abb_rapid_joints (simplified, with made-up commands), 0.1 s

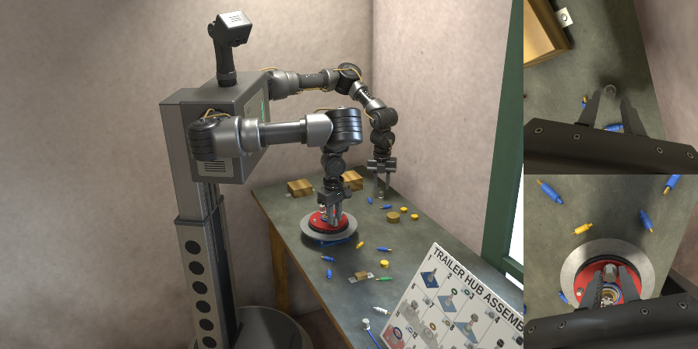R joints 94 -8 -120 107 -60 -4 59, 380 7 99, 0 0 -100, -60 -80 0, 27. L joints 87 42 -118 90 -59 -3 46, 517 362 52, 0 0 -100, 100 -3 0, 34. Torso joints 796. Base. Camera 607 -1437 971, -28 86 -43, 96 27 -9
T_ROB_R: MoveAbsJ [94.4,-7.6,-119.7,107.2,-59.8,-4.1,59.5], v10, fine, tool0;
T_ROB_R: g_MoveTo 26.8;
T_ROB_L: MoveAbsJ [86.5,42.3,-118.4,90.0,-59.4,-2.7,45.9], v10, fine, tool0;
T_ROB_L: g_MoveTo 33.9;
Set_torso [795.7];
Set_base [0.0,0.0,0.0];

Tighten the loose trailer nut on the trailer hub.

T_ROB_R: MoveAbsJ [96.5,-8.8,-122.4,107.6,-56.3,-3.2,30.1], v150, fine, tool0;
T_ROB_L: MoveAbsJ [86.6,42.3,-118.3,90.1,-59.5,-2.6,45.9], v10, fine, tool0;
Set_torso [794.8];
